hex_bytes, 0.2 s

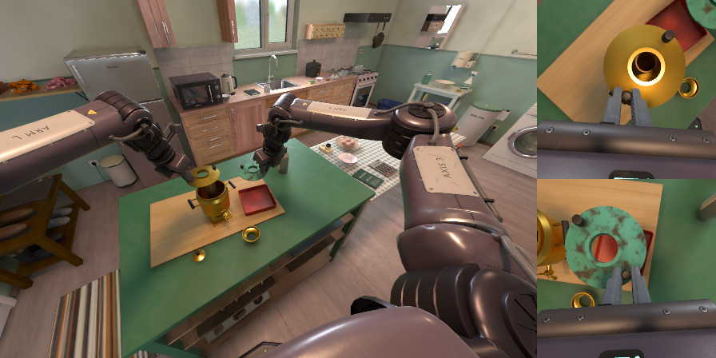R -17 453 555, -22 94 27, 78 1 62, 12. L -274 405 455, 13 94 33, 92 0 -38, 12. Base. Camera 682, 0 67 74, 100 0 0

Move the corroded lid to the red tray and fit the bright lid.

72182FA0076F7FC962FFF8578608988287FD7CBFF6800800800
